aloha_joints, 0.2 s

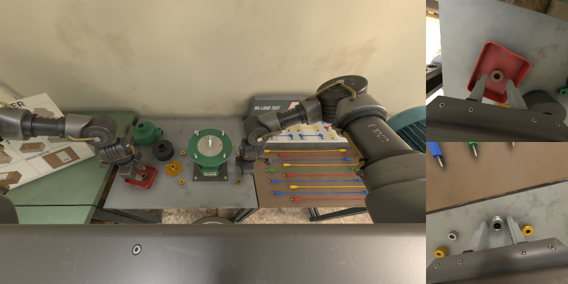R joints 84 17 -121 111 -60 -16 91, 409 -145 15, 0 0 -100, -100 0 0, 42. L joints 89 50 -123 123 -60 -18 68, 381 333 47, 0 0 -100, 100 0 0, 41. Torso joints 723. Base. Head 0 55. Camera 123 1 668, 57 0 -82, 0 -100 0
[1.555, 0.871, -2.152, 2.143, -1.055, -0.317, 1.194, 0.38, 1.473, 0.300, -2.118, 1.936, -1.055, -0.286, 1.584, 0.38, 0.723, 0.000, 0.000, 0.000, -0.001, 0.960]

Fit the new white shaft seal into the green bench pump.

[1.680, 0.861, -2.130, 2.226, -1.145, -0.227, 1.257, 0.38, 1.474, 0.301, -2.117, 1.938, -1.056, -0.285, 1.585, 0.38, 0.722, 0.000, 0.000, 0.000, -0.001, 0.960]
